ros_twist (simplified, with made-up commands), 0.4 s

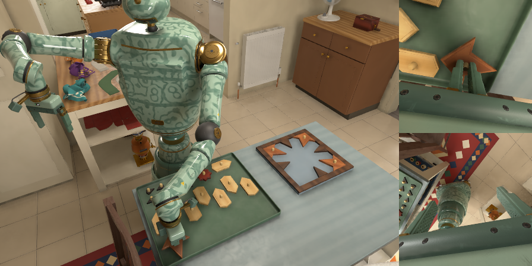R 424 -249 1120, 0 0 -100, 0 -100 0, 110. L 586 225 835, 0 0 -100, 77 64 0, 11. Base. Camera 998 463 1670, -74 -23 -63, -26 96 -5

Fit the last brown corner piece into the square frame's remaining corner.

right_twist: {linear: {x: 0.000, y: 0.000, z: 0.000}, angular: {x: 0.00, y: 0.00, z: 0.00}}
right_gripper: {position: 0.110}
left_twist: {linear: {x: -0.020, y: 0.105, z: 0.077}, angular: {x: 0.00, y: 0.02, z: 0.31}}
left_gripper: {position: 0.000}
cmd_vel: {linear: {x: 0.000, y: 0.000}, angular: {z: 0.000}}
